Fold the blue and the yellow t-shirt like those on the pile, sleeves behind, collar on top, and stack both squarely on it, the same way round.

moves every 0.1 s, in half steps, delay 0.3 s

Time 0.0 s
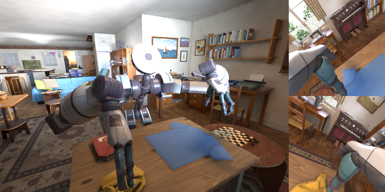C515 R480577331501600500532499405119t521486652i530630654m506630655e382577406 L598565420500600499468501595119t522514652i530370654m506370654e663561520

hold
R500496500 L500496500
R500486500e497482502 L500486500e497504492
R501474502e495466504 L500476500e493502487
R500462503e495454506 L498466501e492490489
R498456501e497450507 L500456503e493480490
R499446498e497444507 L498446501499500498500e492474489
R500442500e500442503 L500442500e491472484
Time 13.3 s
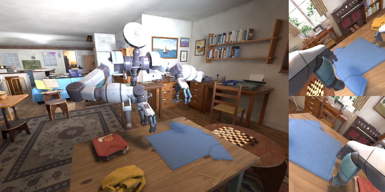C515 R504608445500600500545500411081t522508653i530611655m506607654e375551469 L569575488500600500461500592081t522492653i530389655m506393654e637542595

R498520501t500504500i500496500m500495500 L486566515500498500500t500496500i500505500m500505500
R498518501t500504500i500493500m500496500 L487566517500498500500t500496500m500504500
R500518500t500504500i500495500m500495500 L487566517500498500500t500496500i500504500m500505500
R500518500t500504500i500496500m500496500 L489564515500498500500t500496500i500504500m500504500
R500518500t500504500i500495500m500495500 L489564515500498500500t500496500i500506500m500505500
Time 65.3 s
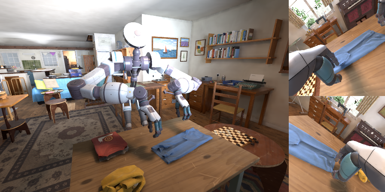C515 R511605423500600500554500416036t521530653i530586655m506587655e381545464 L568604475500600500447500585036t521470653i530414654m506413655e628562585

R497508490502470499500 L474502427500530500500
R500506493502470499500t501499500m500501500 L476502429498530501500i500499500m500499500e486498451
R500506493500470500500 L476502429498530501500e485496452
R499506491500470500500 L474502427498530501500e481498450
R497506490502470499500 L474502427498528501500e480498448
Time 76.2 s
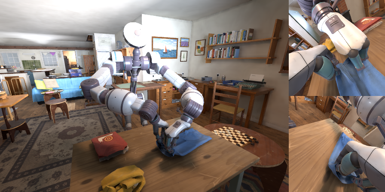C515 R520617420494600496583507555000t516555650i526568654m506568655e407543457 L533617399495600496583507555000t525448651i531428655m507433653e590562521

R530452520494500509500 L531454522494500512500
R529466519496500508500 L529464519497500510500
R529468516496500508500 L529466516497500507500
R531466519496500508500e530470490 L529468519496500508500
R535468524496500508500e531470492 L535470524496500508500
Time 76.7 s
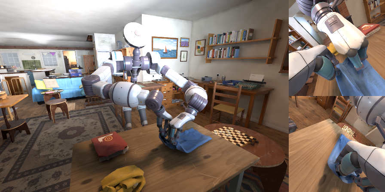C515 R526605424486599491582517555000t516555650i526568654m506568655e412535454 L540605404486599490582517555000t525448651i532428655m507433653e600561529

R538468525495500506500e534474493 L536470526496500508500
R539472526495498506500e538478495 L538470525495500506500
R538476525496498508500e541478495 L539476523496500508500
R540478525496500508500 L540478525496502508500
R542482527496500508500 L543484528496502508500
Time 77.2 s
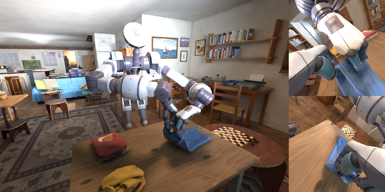C515 R533597429480597487581524554000t516555650i526568654m506568655e419529452 L547597408481597487581523554000t525448651i532428655m507433653e606561535

R543482528495500506500 L543482528496500508500
R544486530495500506500 L544486530496500508500e525498538
R545488532495500506500 L543488528496500508500
R546490529496500508500 L544490527496500508500
R546494529496500508500e555482504 L544496530496500508500
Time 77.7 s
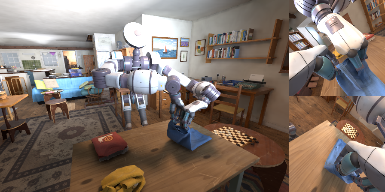C515 R545591436473595482579532553000t516555650i526568654m506568655e433524452 L559591416473595482579532553000t525448651i532428655m507433653e614562547

R546496529495500506500 L546498529495500506500
R546498529495500506500 L546500529496500508500
R544502530495500506500 L544502530496500508500
R546504529495500506500 L544506530496500508500
R543508528493500507500 L544508530496500508500
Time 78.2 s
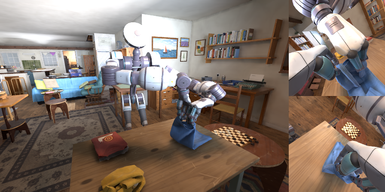C515 R557589444467592478576540551000t516555650i526568654m506568655e448520453 L571589424468592477576539551000t525448651i532428655m507433653e619563558

R543510528494500509500e559490517 L543512528496500508500e511504532
R542514527496500508500e557492518 L543512525495500506500
R543514528495500506500 L540514525495502506500
R539520526495500506500 L539520526496502508500
R538520525495498506500e552520524 L538522525496500508500
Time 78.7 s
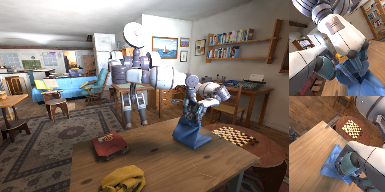C515 R567591451461588474574547549000t516555650i526568654m506568655e460519456 L581590431462589474573546550000t525448651i532428655m507433653e621565566

R536524523495498506500e549534526 L535522524496500508500
R535526524495500506500e549528526 L534524523497500507500
R531528522495500506500 L532528521497500507500
R531526519493500507500 L531528519495500506500
R529530519493500507500e545524532 L529532519495500506500
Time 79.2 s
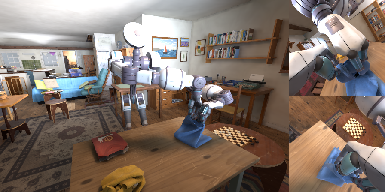C515 R578596458455584470570554547000t516555650i526568654m506568655e477524464 L592595438455584470570554547000t525448651i532428655m507433653e622569574

R527532517495500506500e541538532 L525534517496500508500
R523534515496498505500 L521534515497500507500
R521536515 L521536512
R518534511498500501500 L518534511498500501500
R514536509 L515538511
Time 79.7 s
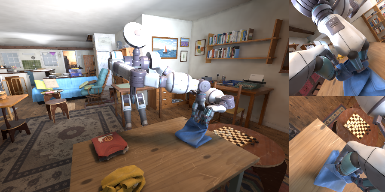C515 R585603463450580467567560544000t516555650i526568654m506568655e486529471 L599603443450580467566560544000t525448651i532428655m507433653e620572577

R510538507 L510538507e497506500
R507538507 L508536504
R505538504 L507538503
R504536502 L504536502
R501524502e503520510 L501522502
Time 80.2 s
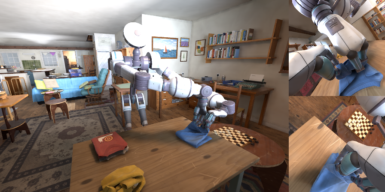C515 R590614466449579466565562544000t516555650i526568654m506568655e493536477 L603613446449579465565562544000t525448651i532428655m507433653e618576578

Re501512504
hold
hold
hold
hold
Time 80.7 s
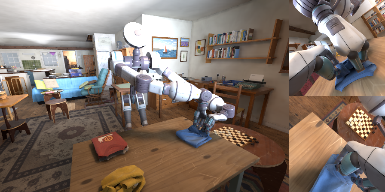C515 R590620466449579466566562544000t516555650i526568654m506568655e494540479 L604619446449579466565562544000t525448651i532428655m507433653e616577577

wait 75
R496502498 L495502496
R491502494 L491502494
R489502491 L487502492
R489502491 L489502491
hold
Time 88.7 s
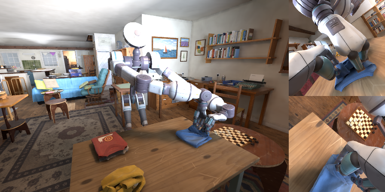C515 R590620467449579466566562544000t516554651i526568654m506569655e493540479 L604619446449579466565562544000t525448651i532428655m507433653e616577577

hold
R500500500
L498500501
hold
hold
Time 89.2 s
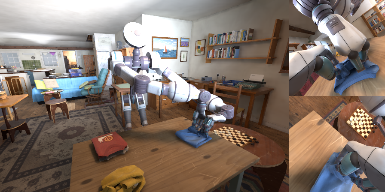C515 R588621465449579466566561544000t516554651i526568654m506569655e491540477 L602620445449579466566561544000t525448651i532428655m507433653e616578576

hold
hold
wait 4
R501498502500500497500t509525489i503479491m500489495 L500500500502500496500t501474489i497522491m500508496
R501498502504500495500t508513495i503488495m500493496 L501500502504500495500t499487495i498514495m500503498
R501498502505500494500t506495501i503501499m500502499 L501496502504500495500t498504501i499502499m499496501
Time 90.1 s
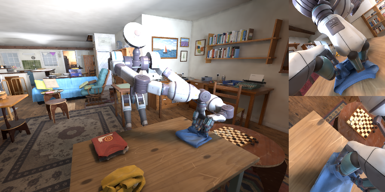C515 R588621465449579466566561544000t516554651i526568654m506569655e491540477 L601620445449579466565562544000t525448651i532428655m507433653e615578576

R502498499505500494500t505492503i500502501m500501500 L501498502504500492500t498508502i501501500
R502498499504500492500t505487503i500506500m500505500 L503498500504500492500t498512502i500497499m500492501
R500498500504500492500t504490502m500503500 L503498500505500494500t498508502i500499500m500496501
R501500502505500494500t501492501i500506500m500506500 L501498502505500494500t499507501i500496500m500495501
R503498500504500495500t500499500i500501500m500501500 L501498502505500494500t500501500i500499500m500499500
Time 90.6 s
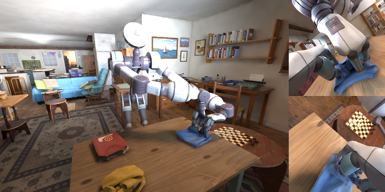C515 R588620465452582468568557546000t519551651i530569654m506570654e489541476 L602620445453582468568557546002t522452652i530428655m506430654e617576576

R501500502504500495500t499498499i500503500m500504500 L501498502504500495500t500503499i500495500m500496499
R501498502504500492500t499500500i500501500m500501500 L503498500503500493500t501499499i500499500m500500499
R501498502504500492500t500496500i500505500m500505500 L503498500504500492500t500503500i500496500m500497500
R501498502505500494500t500498500i500502500m500502500 L501498502504500492500t500501500i500498500
R501500502505500494500t500495500i500505500m500505500 L501498502505500494500t500505500i500495500m500495500
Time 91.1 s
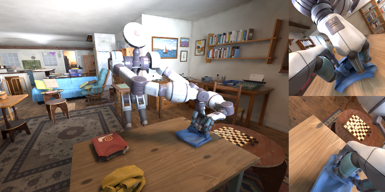C515 R589620466457586471571551548013t522541653i530574654m506574654e486543474 L602619446458586472571551548016t521460654i530425654m506424655e619574577

R503500500505500494500t500493500i500507500m500507500 L504498502505500494500t500508500i500493500m500493500
R509498506506500491500t500491500i500509500m500508500 L511498505504500492500t500508500i500492500m500492500e514482502
R515498511506500491500m500506500 L515500511506500491500
R517498513507500490500 L519498513506500491500
R519498513507500490500 L521498512506500491500
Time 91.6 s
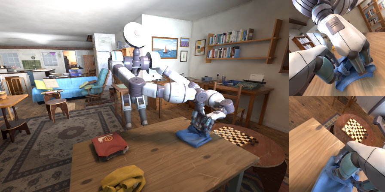C515 R590620466463590475574545550025t521536653i530581654m506581654e482545473 L603619446463590475575544550026t521465653i530419655m506418654e621571577

R518500511506500488500 L518500511506500491500
R518500514506500488500e496506501 L518500511507500493500
R517500513507500490500 L519498513506500491500
R519498513507500490500 L518498511506500491500
R518502514507500490500e498510501 L518500511506500491500
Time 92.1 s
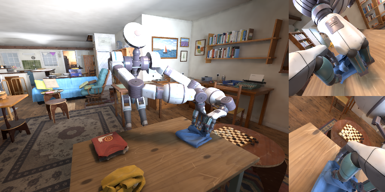C515 R595620470473594482578533552037t521529653i530587654m506587654e480548473 L609619450472594481578534552037t521470653i530413655m506413654e624566578

R519500513507500490500e498500497 L520500510506500491500
R518500511507500490500e498498497 L521500512506500491500
R514496512506502488500e494500495 L520496510507500490500
R498482511506508488500e468500483 L516482501507500490500
R481468511506514488500 L510468490507500490500
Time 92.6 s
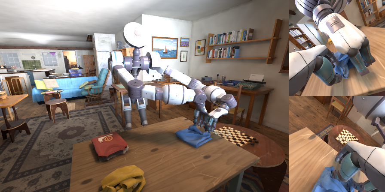C515 R600620474481597487581523554037t521529653i530587654m506587654e480549473 L614619453479597485580526554037t521470653i530413655m506413654e626563580

R471460508505516489500 L507460485509500489500
R471460508505516489500 L508458484508500487500
R474460509507518490500 L509458486508500487500
R475462510507518490500 L511460485509500489500
R474462509505518489500 L509458486509500489500
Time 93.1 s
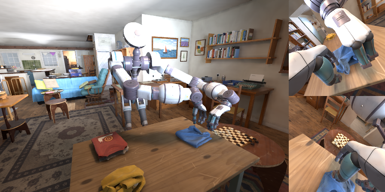C515 R598613477491599494588511547037t521529653i530587654m506587654e468549467 L618612452489599493582513555037t521470653i530413655m506413654e629557576

R474464509505516489500 L508462487507500490500
R484478505505510494500e469496488 L506476491504500492500
Le503488493
R501502502
hold
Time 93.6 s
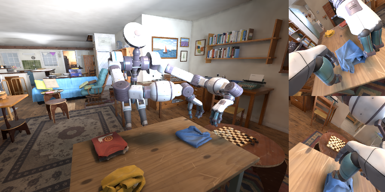C515 R592603479500600499595500532037t521529653i530587654m506587654e455549462 L621602449499600500583501556037t521470653i530413655m506413654e629551570

hold
hold
R499498498
hold
R500500497 L500500500
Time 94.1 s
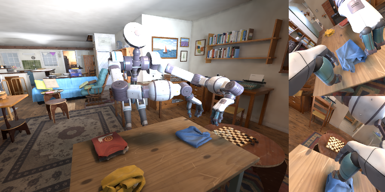C515 R592603480500600500595500532037t521529653i530587654m506587654e455549462 L622602449500600500583500556037t521470653i530413655m506413654e630550570

hold
hold
hold
R489500495500514500500 L494500495500502500500
R477500489500528500500t500499500m500501500 L486500491500504500500t500501500
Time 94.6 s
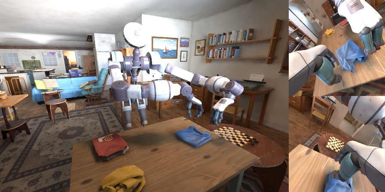C515 R592602479500600500595500532037t521529653i530587654m506587654e455549462 L621602449500600500583500556037t521470653i530413655m506413654e630550570

R472500486500536500500 L481498487500506500500
R472498486500536500500i500501500 L481498487500506500500i500499500m500499500
R475500486500534500500 L483498487500504500500
R476500488499534498500t500499500 L483500487500504500500t501501500
R476500488499536498500 L483498487500506500500
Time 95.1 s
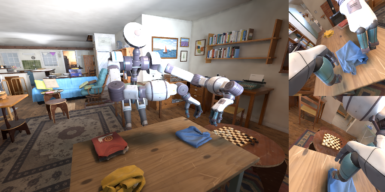C515 R586602476500600500600500509038t521529653i530587654m506588654e447549461 L618601446500600500585500553038t521471653i530413655m506413654e628551567

R473500487498536501500m500501500 L482498489500506500500t500501500
R472500486498534501500e479506498 L482498489500504500500t500501500
R475500486500534500500t500499500i500501500e482506499 L481500487500504500500i500499500m500499500
R475502486500534500500 L483500487500504500500
R475500486498534501500m500501500 L483500487500504500500t500501500
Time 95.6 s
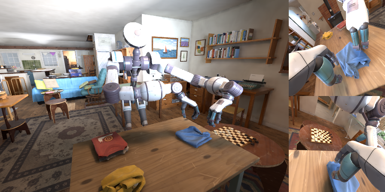C515 R580602473500600500597500476040t521528653i530588654m506588654e440552460 L613601443500600500587500549040t521472653i530412655m506412654e627552562

R473500487498536501500 L483500487500506500500
R475500489500536500500 L481498487500506500500
R475500486500534500500 L482498489500504500500
R475500486498534501500t500499500i500501500e497506502 L483498487500504500500t500501500i500499500m500499500
R475500486500534503500 L483498487500506500500
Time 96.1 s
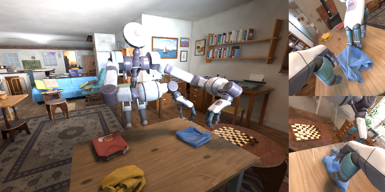C515 R573602469501600500584500446041t521527653i530589654m506589654e436557462 L609601439500600500589500545041t521473653i530411655m506411655e624552558

R476500488500532503500 L483498487e495492484
R484502492498520501500 L490502493500502500500e505480494
R496500498498508501500 Le513470501
Le515466504
R501500502 Le514464502
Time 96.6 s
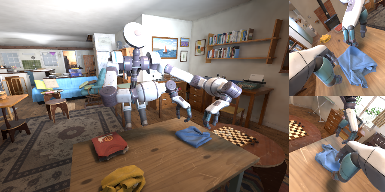C515 R567602465500600500566500425042t521527653i530590654m506589654e435559463 L604601436500600500591500542043t521474653i530410655m506410655e623550554

Le514464502
R495502496500504500500m500501500 L497500500t500501500e510472497
R487500492500518500500 L491500494500502500500e501486492
R481502487500530500500 L483500490500504500500e494498485
R485508486503534500500 L475506489502506499500e490504483
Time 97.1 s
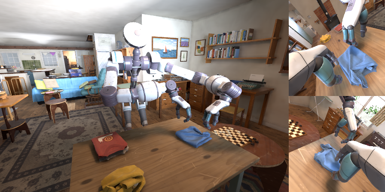C515 R566602465500600500565500424043t521527653i530590654m506590654e435559463 L604601436500600500591500542043t521474653i530410655m506410655e627542554

R491512484503536500500 L470514490500506497500e490506483
R494512485503536500500 L470516490500506497500
R494514485503536500500 L471514491500504497500
R492516486503534500500 L469516491502504496500
R494514485503534500500 L469516491502504496500
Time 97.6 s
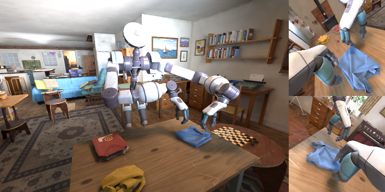C515 R563604462501600502538502408043t521527653i530590654m506590654e438563465 L598603434502600500593498537044t521474653i530410655m506410655e625542550

R494512485503534500500e524512510 L469516491500506497500
R493514483503536500500e524510510 L469516491500506497500
R494514485501534502500 L469516491500504497500
R494514485504534502500 L471514491502504496500
R492514486504536502500 L470516492502506496500
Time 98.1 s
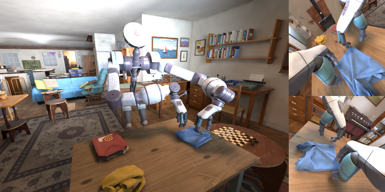C515 R561608458502600506507506400043t521527653i530590654m506590654e443568469 L590607431505600502594495533044t521474653i530410655m506410655e621544546

R492514486503536500500e523508511 L467514489500506497500
R493516483503534500500e520492500 L470516490500504497500
R493514483503534500500e520480493 L471516491499504496500
R494512485503534500500e519478491 L469516491501506494500
R492514486503534500500e519478491 L469514491
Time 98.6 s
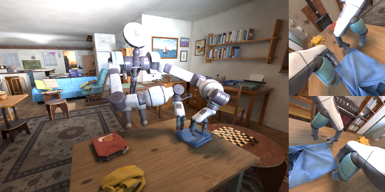C515 R559612454504600508477509403043t521527653i530590654m506590654e448571472 L583611429508600502595492529044t521474653i530410655m506410655e618546542

R491514484503534500500e519480491 L469516491500504497500
R492510486503530500500e515482494 L475514493500504497500
R495506494e510490497 L488508497
Re504494499
R501500502500500500500 L498500501
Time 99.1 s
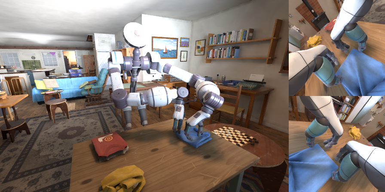C515 R557616450507599510448512415043t521527653i530590654m506590654e453566470 L574615426512599503596488525044t521474653i530410655m506410655e614547537

hold
R502504499 L499504498e502494496
R501512494498500501500e504492495 L499512498e502492496
R501520492e504486492 L499520498500500503500e499498496
R503522490498500501500e505484494 L500522497
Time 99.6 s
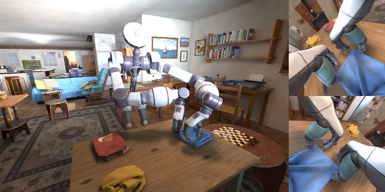C515 R557616449507599510445512418043t521527653i530590654m506590654e454565470 L574616426512599503596488524044t521474653i530410655m506410655e613547536

R504524495e504488495 L502522499500500503500
R500518497e504488495 L500520500
R499516498e501488494 L498518501
R500516500e503488493 L500514500
R500516500500500500500e502492496 L500516500
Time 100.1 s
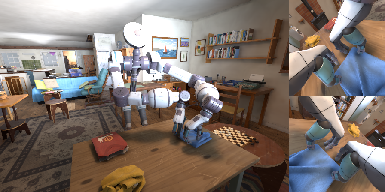C515 R558622448506599509444511418043t521527653i530590654m506590654e455561468 L574621426510599503596490524044t521474653i530410655m506410655e612548535

R500516500e502500499 L500518500
R500514500e501502502 L502514499
R498518501 L501516502
R500512500t501499500 L500512500
R500508500
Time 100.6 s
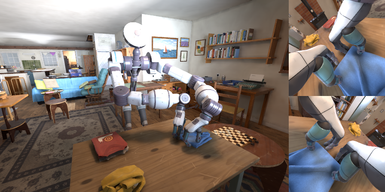C515 R558626448506599509444511418043t521526653i530590654m506590654e455559467 L573625426510599503596489524044t521474653i530410655m506410655e612549535

L500504500
hold
Lt501500500
hold
Rt501500501
Ri500501501 Lt501500501
Lt501500500
Rt501509498i500494499m500496499 Lt501492499i499505499m500503499
R503506500t502520495i500487497m500492498 L503504500t502481496i499512497m500507498
Rt502529492i500481495m500489497 Lt503471492i499519495m501510497
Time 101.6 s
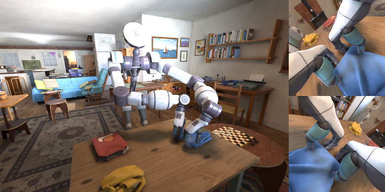C515 R558627448506599509444511418044t521526654i530590655m506590654e455560468 L573627426511599503596489524044t521474653i530410655m506410655e611550535

R503506500498500501500t503530491i500482495m500489498 L501502502t503468490i500520495m501511497
Rt502520494 L501502502t502478493m500509498
R501502502t501511497m500495499 Lt501488496i500510498m500507499
Rt501507499i499493499m500497500 L503502500t500492498i500509498m500505500
Rt500505499i499494499 Lt500494499i500508499
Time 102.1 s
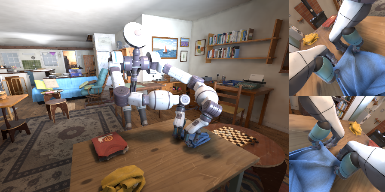C515 R558628448506599508444510418006t523549648i530575651m506578652e456560468 L574627426510599503596489524006t523450648i530425652m506422651e611551535

R501504502t500501501i499495500m500498501 L503504500t500498500i500505499m500503500
Rt500500501 L504504502t499500501i500504500m500502501
Rt499498501i500497500 Lt499502502i500502500
R501504502t500502500i500494499m500497500 L504504502500500503500t499500501i500504500
R504506502t500501500i500495499 Lm500502499
R504506502498500501500t500508498i500491498m500496499 L506504501t500495499i500507498m500504499
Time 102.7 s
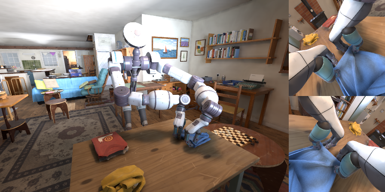C515 R558627448506599508444510418007t523548650i529575653m506577653e456560468 L574627426510599503596489524007t523452650i530426653m506424653e612551535

Rt501512496i500489496m501495498 Lt500496499
R502506503t502520492i500484494m501492497 Lt501489496i500510496m500506498
Rt502520492i500483494m501492497 L504506502t501484494i499513495m500507497
Rt503524490i500481493m500491497 Lt502476490i499519493m500510496
R502506503t503525489i499480492m500491496 L504504502t502475489i499520492
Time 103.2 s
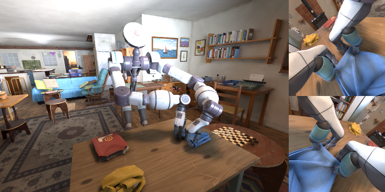C515 R559627449506600507444509418005t523548651i530574654m506574653e457560468 L574627427509600502597491524005t523452651i530427654m506426654e612551536

Rt502526488i499479491m500490496 Lt503474489m501510496
R504506502t502527488 L506506501i500521491m501510496
Ri499478491 Lt503474488
Lt503473488i500522491
Rm501490496 L503504500m501511495
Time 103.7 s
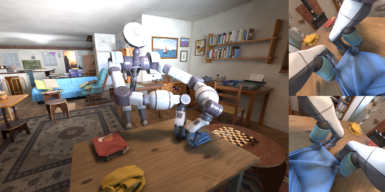C515 R559627449506600507444509418003t523549650i530574654m506572653e457561469 L575627427509600502597491524003t523451651i529427654m506428653e612551536

R502506503
hold
R501506502t503527488 L503506500i497522491
hold
hold
